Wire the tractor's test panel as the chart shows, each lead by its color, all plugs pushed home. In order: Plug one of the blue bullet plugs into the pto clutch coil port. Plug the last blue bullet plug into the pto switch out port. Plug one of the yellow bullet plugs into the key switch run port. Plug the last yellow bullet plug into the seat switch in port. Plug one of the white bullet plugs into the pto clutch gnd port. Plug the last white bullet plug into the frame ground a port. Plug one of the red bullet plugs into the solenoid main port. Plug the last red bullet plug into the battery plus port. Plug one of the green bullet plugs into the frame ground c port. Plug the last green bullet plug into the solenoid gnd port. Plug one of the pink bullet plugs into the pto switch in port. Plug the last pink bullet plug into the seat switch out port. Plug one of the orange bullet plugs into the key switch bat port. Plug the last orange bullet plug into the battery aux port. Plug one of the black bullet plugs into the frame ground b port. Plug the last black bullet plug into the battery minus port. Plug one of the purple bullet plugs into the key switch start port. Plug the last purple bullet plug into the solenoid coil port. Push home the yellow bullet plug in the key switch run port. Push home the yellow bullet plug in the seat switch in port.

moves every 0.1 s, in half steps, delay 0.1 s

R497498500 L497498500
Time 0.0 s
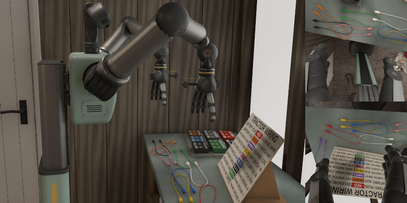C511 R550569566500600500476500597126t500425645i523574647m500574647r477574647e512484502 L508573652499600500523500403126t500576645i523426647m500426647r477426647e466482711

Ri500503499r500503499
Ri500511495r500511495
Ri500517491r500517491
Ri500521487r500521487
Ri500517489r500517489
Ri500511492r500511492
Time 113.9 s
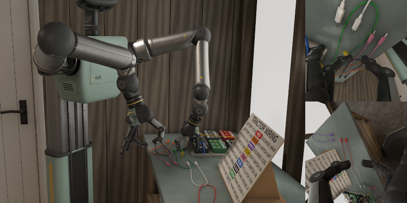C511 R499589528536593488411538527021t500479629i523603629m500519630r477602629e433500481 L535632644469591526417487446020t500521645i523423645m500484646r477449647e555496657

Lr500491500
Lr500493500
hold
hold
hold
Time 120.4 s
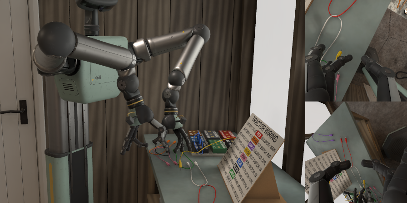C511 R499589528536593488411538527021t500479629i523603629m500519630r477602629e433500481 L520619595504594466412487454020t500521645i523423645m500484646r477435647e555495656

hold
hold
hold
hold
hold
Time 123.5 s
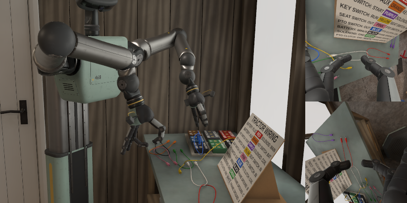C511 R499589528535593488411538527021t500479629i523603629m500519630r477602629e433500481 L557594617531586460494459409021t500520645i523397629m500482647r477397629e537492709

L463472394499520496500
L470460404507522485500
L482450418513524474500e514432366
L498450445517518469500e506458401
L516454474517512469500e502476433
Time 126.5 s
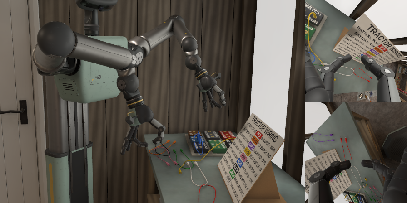C511 R499589528536593488411538527021t500479629i523603629m500519630r477602629e433500481 L578574630553581474538450422021t500520645i523397629m500482647r477397629e527484716

L493520525479478515500e482552544
L489524515479480515500e486558539
L483526504480484516500e491562533
L478528493480488516500e496568525
L476528483481492515500e501570516
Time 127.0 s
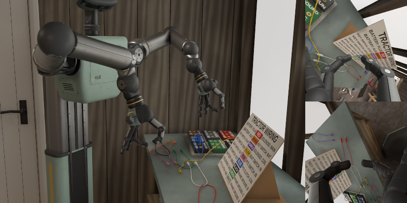C511 R499589528536593488411538527021t500479629i523603629m500519630r477602629e433500481 L575581632545582466558444441021t500520645i523397629m500482647r477397629e523500726

L475528474485496513500e507572510
L475524468487502509500e511570502
L474520462489506508500e514568500
L475516457492510506500
L475512454495514503500
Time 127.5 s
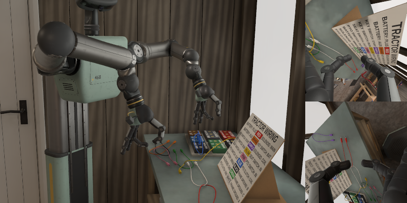C511 R499589528536593488411538527021t500479629i523603629m500519630r477602629e433500481 L569587624537582456563443447021t500520645i523397629m500482647r477397629e525516727

L473512451498516501500e528550478
L472508449499518498500e529544472
L472504446498520497500e529536468
L469502446500522497500e534532464
L469498446501524494500e535522459
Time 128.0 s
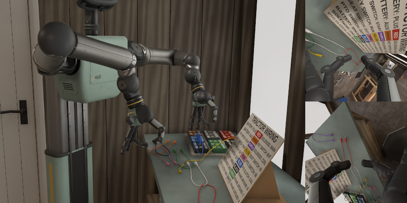C511 R499589528536593488411538527021t500479629i523603629m500519630r477602629e433499481 L562590610529581449553442438021t500520645i523397629m500482647r477397629e533527719

L471498445503524493500e538516457
L472496449504524492500e537510455
L472494453508524490500e538502454
L475494457508526487500e536494450
L477494460508526487500e533488450
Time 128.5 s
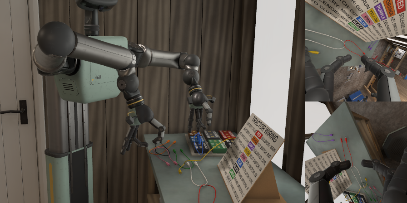C511 R499589528536593488411538527021t500479629i523603629m500519630r477602629e433500481 L555589596523581447533442426021t500520645i523397629m500482647r477397629e543528707

L479494466510524486500e532482451
L482492471511522485500e532476451
L486490476511522485500e527474455
L492492481513520484500e524470454
L495492486513520484500e520464459
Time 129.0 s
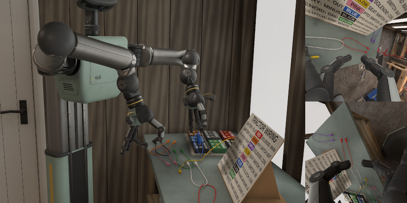C511 R499589528536593488411538527021t500479629i523603629m500519630r477602629e433500481 L551588588523583450507447416021t500520645i523397629m500482647r477397629e550522695

L498490490513518484500e519460460
L501488494515516483500e514460461
L505488497515514483500e513462462
L507490500513514484500e508466470
L509490503513512484500e506464477
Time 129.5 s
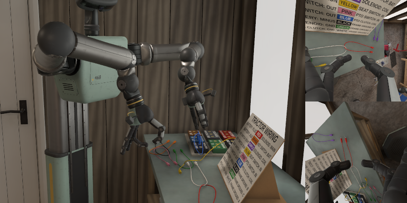C511 R499589528536593488411538527021t500479629i523603629m500519630r477602629e433500481 L552586586529585456486459410021t500520645i523397629m500482647r477397629e553511686

L511488505511510485500e503460476
L511488505511510485500e502462474
L512488506511508485500e501468477
L512488506511506488500e501470480
L512488506509506489500e499474481
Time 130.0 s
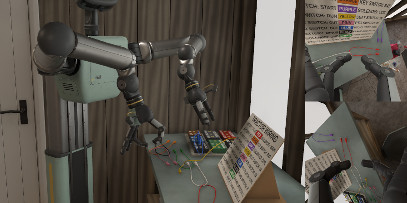C511 R499589528536593488411538527021t500479629i523603629m500519630r477602629e433500481 L557583588537585463471473408021t500520645i523397629m500482647r477397629e554502681

L512488506508504490500e499478488
L509492506506504491500e499482491
L506492505505502494500e499484491
L503494505504502495500e498486494
L502494503e498492494
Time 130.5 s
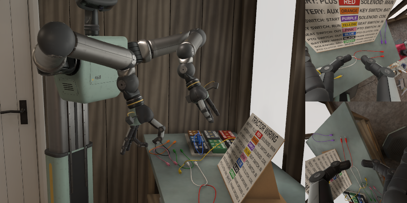C511 R499589528536593488411538527021t500479629i523603629m500519630r477602629e433500481 L560581589542584466467479408021t500520645i523397629m500482647r477397629e553497679

Le500498500
hold
hold
B500500502
B500499508
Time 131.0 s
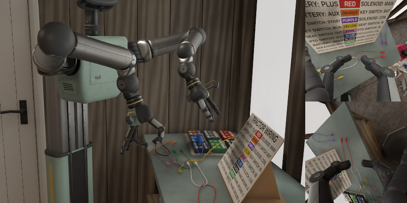C511 R499589528536593488411538527021t500479629i523603629m500519630r477602629e433500481 L560581589543584466466480408021t500520645i523397629m500482647r477397629e553496679

B501497518
B501494530
B501493540
B502492549
B503490557
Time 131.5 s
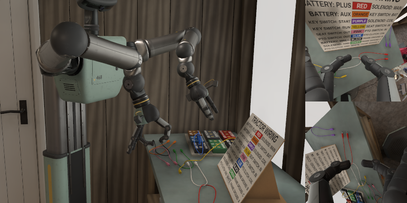C511 R507589534537593492409538518021t500479629i523603629m500519630r477602629e449500481 L561581601546584471476480405021t500520645i523397629m500482647r477397629e543496692

B503489564
B503488570
B503487575
B503487577
B503487578
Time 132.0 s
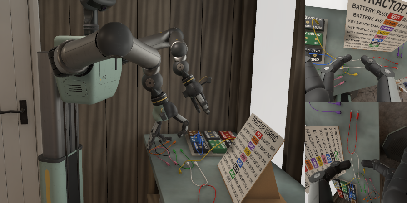C511 R525589552538593501408538494021t500479629i523603629m500519630r477602629e483500486 L560581631552584483501480402021t500520645i523397629m500482647r477397629e518496714

B504486580
B504486578
B503487576
B503489570
B503489566
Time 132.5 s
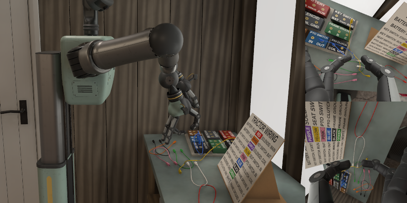C511 R538589577536593512413538467021t500479629i523603629m500519630r477602629e517500502 L549581663554584499529480407021t500520645i523397629m500482647r477397629e485496731

B502490558
B502491550
B502493541
B501495532
B500497521
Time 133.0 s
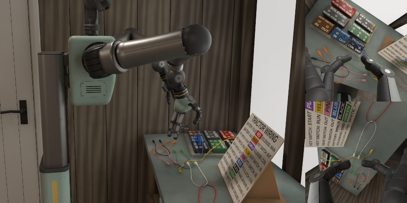C511 R543589596532593519422538450021t500479629i523603629m500519630r477602629e535499516 L536581682554584510548480414021t500520645i523397629m500482647r477397629e463496736

B500498510
hold
hold
hold
hold
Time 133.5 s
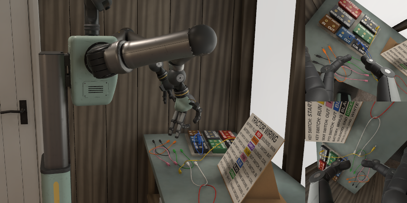C511 R543589598532593519423538449021t500479629i523603629m500519630r477602629e536500517 L534581684553584511549480415021t500520645i523397629m500482647r477397629e461496736

hold
R481512504499504506500
R465528510499510513500
R453542513498520521500
R450550515495526528500
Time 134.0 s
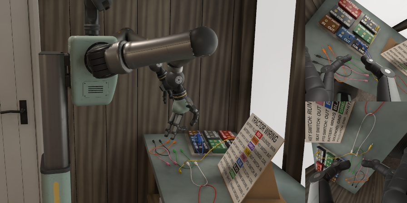C511 R536595599525595516416530455021t500479629i523603629m500519630r477602629e539502523 L535581684553584511549480415021t500520645i523397629m500482647r477397629e461496736

R458558513493528529500
R468564510492530530500
R479570505490532531500
R490574502489532530500e509550530
R496580501489528527500e506552530
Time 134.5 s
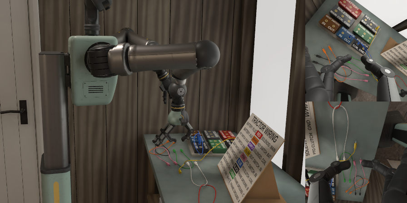C511 R529614602500600504402501481021t500479629i523603629m500519630r477602629e542514533 L535581684553584511549480415021t500520645i523397629m500482647r477397629e461496736

R499580498489524522500e506556530
R499568498492516513500e502544523
R499548498
R499522498
hold
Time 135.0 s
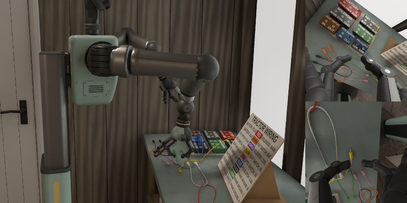C511 R529629602489599499401489494021t500479629i523603629m500519630r477602629e543524538 L535581684553584511549480415021t500520645i523397629m500482647r477397629e461496736

hold
hold
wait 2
R498498501
R498500501
hold
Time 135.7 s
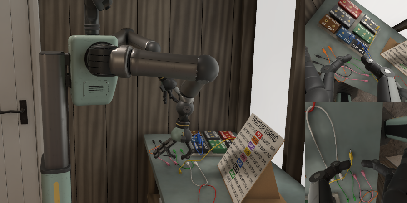C511 R529629602489599499401489493021t500479629i523603629m500519630r477602629e543524538 L535581684553584511549480415021t500520645i523397629m500482647r477397629e461496736

hold
hold
R501510502507502503500
R503524505515502504500
R507538507523502506500
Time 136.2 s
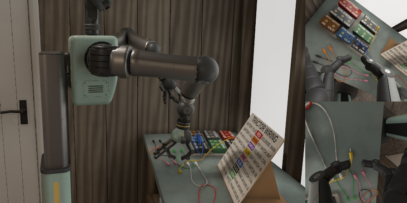C511 R529633604487599506401487493021t500479629i523603629m500519630r477602629e542527535 L535581684553584511549480415021t500520645i523397629m500482647r477397629e461496736

R508546509529500504500
R509554506527500503500
R505554504518502502500
R502544503
R500530503503500500500
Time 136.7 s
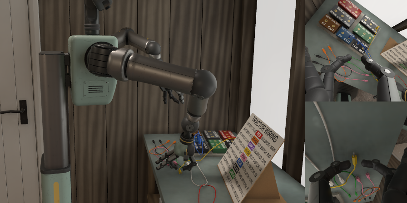C511 R532646606485596523401486492021t500479629i523603629m500519630r477602629e539537526 L535581684553584511549480415021t500520645i523397629m500482647r477397629e461496736

R498514501
hold
hold
Rt500501500m500499500
Rt500505500m500495500
hold
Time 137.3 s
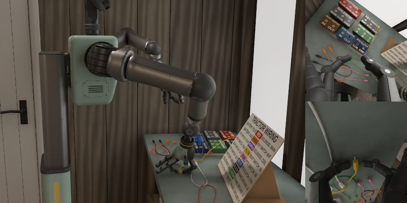C511 R531647606484596523401486492021t500480629i523603629m500518630r477602629e539538527 L535581684553584511549480415021t500520645i523397629m500482647r477397629e461496736

Rm500495500
Rt500503500m500495500
Rt500503500m500495500
Rt500503500m500497500
Rt500499500m500499500
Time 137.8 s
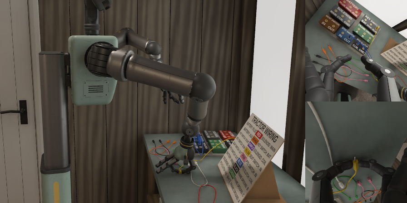C511 R531647606484596523401486492008t500485629i523603629m500511631r477602629e539538527 L535581684553584511549480415021t500520645i523397629m500482647r477397629e461496736

Rt500500499i500499501m500497498r500499501
Rt500502498i500494505m500494496r500496504
R499494498t500504497m500492495r500494505 L499500496
R499470498i500494505m500494497r500494505 L507506478493504500500
R500440500503498500500t500505498i500494505m500494498r500494505e505462487 L515512458487510502500
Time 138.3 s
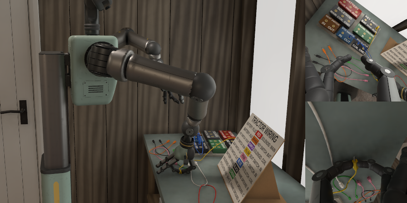C511 R531646606484596523401486492006t500485628i523598633m500509629r477598633e539537526 L535581683553584510549480415021t500520645i523397629m500482647r477397629e462497736

R500412500512488496500i500494505r500494505 L522520441476516504500
R504402502523476494500i500493505m500493497r500493505 L526526428466520504500
R518406512530468491500t500506497 L526526426460524506500
R533422523534464489500 L527526430460526506500
R547442533534464486500i500496502m500492496r500496503 L529526433457526505500e503544505
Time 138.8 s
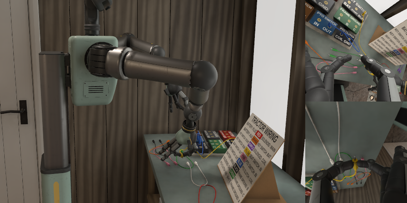C511 R534623608484592537404495471006t500486629i523589640m500509630r477589639e537525513 L542588665548585478536458417021t500520645i523397629m500482647r477397629e463507737

R559458542536464485500i500496502r500495503 L528526435456526504500e510542500
R566466549536466482500t500505498i500496502r500496502 L528528432456526504500
R567472551533470482500i500495502r500499500 L525530427459526504500
R553480541524478486500t500504498i500495502m500493496r500499500 L511538422463522504500
R537484528516488491500i500495502r500497502 L498542421471518503500
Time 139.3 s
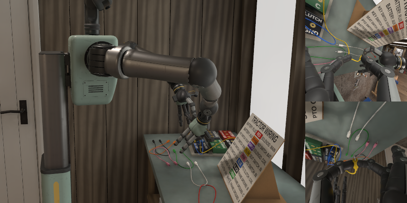C511 R551613621482579559419522446005t500486629i523583643m500509631r477585642e537525515 L549596645534571438521430431021t500520645i523397629m500482647r477397629e469519735

R517490515508496494500i500496502m500494497r500495502 L486538434482510503500
Rt500503498i500498501m500495497r500497501 L482526454493504500500
Ri500501500r500499500 L486512476
hold
Ri500503499
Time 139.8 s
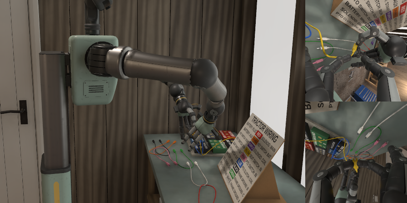C511 R555611624483577562422527444005t500486629i523580644m500509630r477581644e537526515 L546603633529564429517423438022t500520645i523397629m500481647r477397629e473526732

Ri500502499r500501499
Ri500502499
hold
L499502498499502496500
L500508497500504490500
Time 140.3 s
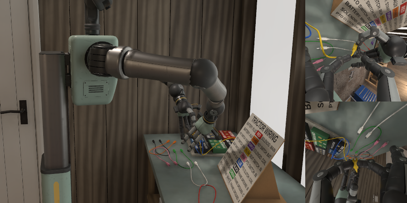C511 R555611624483577562421527444005t500486629i523582643m500509630r477582643e537526515 L547603633529564429516423438022t500520645i523397629m500481647r477397629e473526732

L502514496502508482500m500501500
L505518494502514472500
L509520492503516469500
L509520489502512472500
L511514488501508480500
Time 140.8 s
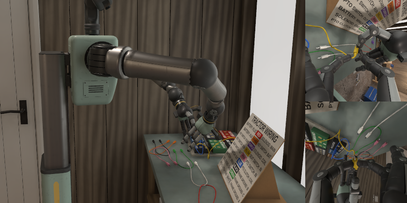C511 R555611624483577562421527444005t500486629i523582643m500509630r477582643e537526515 L549607631534559426494423436022t500520645i523397629m500481647r477397629e473531731

L509510489
R499498498 L504504492
Ri500499500r500500501 L499500496
hold
hold
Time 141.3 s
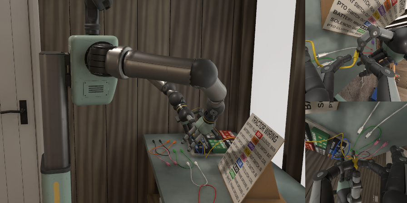C511 R555611624483577562421527444005t500486629i523582643m500509630r477583643e537526515 L551609629536556426488424436021t500520645i523397629m500482647r477397629e475533730

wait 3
L498500501
hold
L498498501
hold
hold
L490490510
L482484520
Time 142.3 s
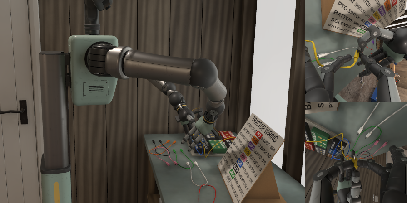C511 R555611624483577562421527444005t500486629i523581643m500509630r477582644e537526515 L550609630536556426488424436021t500520645i523397629m500482647r477397629e474532730

L480480524
L482482523e481484515
Re502494506 L488488514e491488508
Le500496500
hold
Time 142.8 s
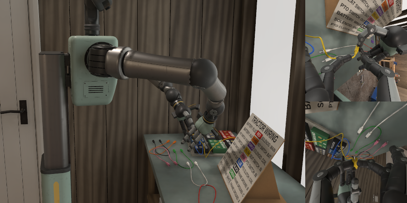C511 R555611624483577562422527444005t500486629i523581643m500509630r477582644e538525516 L547605635536556426488424436021t500520645i523397629m500482647r477397629e469529734

hold
hold
hold
L500506493495502496500
L505516487489506491500
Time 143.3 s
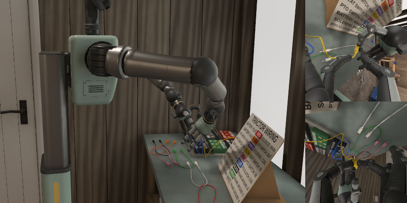C511 R555611624483577562421527444005t500486629i523581643m500509630r477582644e538525516 L547606634536555425487423438021t500520645i523397629m500482647r477397629e469530734

L510524479482510488500
L512524475479510488500
L511520478486506490500
L510508483
L506500491
